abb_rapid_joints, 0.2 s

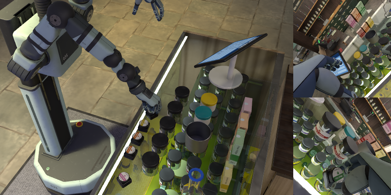R joints 148 -11 4 103 1 -6 13, 575 -131 34, 1 -1 -100, 100 -2 1, 21, tips 12 15 104, 12 61 105, 5 37 57, -8 34 51. L joints 167 -5 43 65 60 -56 -21, 486 34 348, 0 0 -100, -100 0 0, 81, tips 13 10 103, 18 -89 104, 3 -89 105, -11 -90 102. Torso joints 706. Camera 874 -913 975, -26 64 -72, 93 38 0
T_ROB_R: MoveAbsJ [147.7,-11.3,4.2,103.3,1.0,-6.4,12.6], vmax, fine, tool0;
T_ROB_R: g_MoveTo 20.8;
T_ROB_R: Set_thumb [12.5,15.4,104.4];
T_ROB_R: Set_index [12.4,60.7,105.1];
T_ROB_R: Set_middle [5.0,36.8,56.7];
T_ROB_R: Set_ring [-8.4,33.8,50.8];
T_ROB_L: MoveAbsJ [166.6,-5.4,43.2,65.3,59.8,-55.9,-20.9], vmax, fine, tool0;
T_ROB_L: g_MoveTo 80.6;
T_ROB_L: Set_thumb [12.6,10.3,103.3];
T_ROB_L: Set_index [17.8,-89.0,104.3];
T_ROB_L: Set_middle [3.4,-89.5,105.3];
T_ROB_L: Set_ring [-10.6,-90.1,102.1];
Set_torso [705.7];

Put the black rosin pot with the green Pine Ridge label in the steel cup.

T_ROB_R: MoveAbsJ [148.8,-11.1,4.2,103.2,0.8,-7.5,12.4], vmax, fine, tool0;
T_ROB_R: g_MoveTo 5.8;
T_ROB_R: Set_thumb [12.8,26.0,102.5];
T_ROB_R: Set_index [13.7,49.6,103.0];
T_ROB_R: Set_middle [5.0,36.7,55.5];
T_ROB_R: Set_ring [-8.4,33.8,48.8];
T_ROB_L: MoveAbsJ [166.6,-5.3,43.3,65.4,59.8,-55.9,-20.9], vmax, fine, tool0;
